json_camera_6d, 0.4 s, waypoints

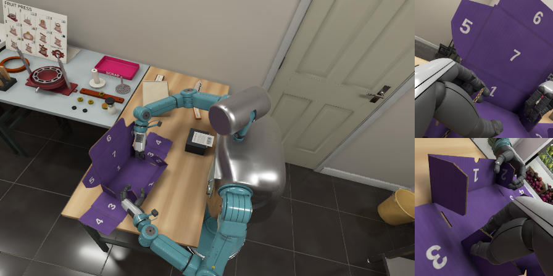R -340 87 1189, -18 62 77, -7 77 -64, 0, tips 16 41 124, 20 54 125, 3 48 124. L -326 231 1044, 2 -62 79, 95 26 18, 41, tips 14 -19 124, 21 -75 125, 4 -75 125. Base. Camera 1070, 16 -61 -77
{"right": {"position": [-0.340, 0.087, 1.189], "rotation": [0.981, 0.169, 0.091, -0.073, 0.768, -0.636], "gripper": 0.000, "thumb": [0.016, 0.041, 0.124], "index": [0.020, 0.054, 0.125], "middle": [0.003, 0.048, 0.124]}, "left": {"position": [-0.326, 0.231, 1.044], "rotation": [0.321, -0.740, -0.591, 0.947, 0.264, 0.184], "gripper": 0.041, "thumb": [0.014, -0.019, 0.124], "index": [0.021, -0.075, 0.125], "middle": [0.004, -0.075, 0.125]}, "base": [0.000, 0.000, 0.000]}

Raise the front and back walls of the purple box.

{"right": {"position": [-0.339, 0.092, 1.198], "rotation": [0.984, 0.156, 0.087, -0.067, 0.773, -0.630], "gripper": 0.000, "thumb": [0.017, 0.078, 0.104], "index": [0.019, 0.029, 0.111], "middle": [0.005, 0.037, 0.117]}, "left": {"position": [-0.327, 0.231, 1.045], "rotation": [0.323, -0.737, -0.594, 0.946, 0.265, 0.185], "gripper": 0.042, "thumb": [0.015, -0.019, 0.124], "index": [0.021, -0.076, 0.125], "middle": [0.004, -0.075, 0.125]}, "base": [0.000, 0.000, 0.000]}
